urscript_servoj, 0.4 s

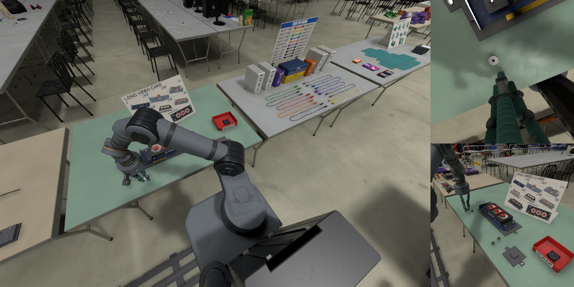R joints 12 -67 56 80 -13 51 23, 467 331 46, 0 0 -100, 32 -95 0, 19. Torso joints 777. Base. Camera 5 135 802, 53 -28 -80, -46 -89 0
servoj([0.2101, -1.1691, 0.9781, 1.4034, -0.2260, 0.8869, 0.3938])
rq_move(218)
set_torso([0.777])
set_base([0.000, 0.000, 0.0000])

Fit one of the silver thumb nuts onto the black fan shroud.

servoj([0.1379, -0.9890, 0.9179, 1.3231, -0.2848, 1.0633, -0.5156])
rq_move(237)
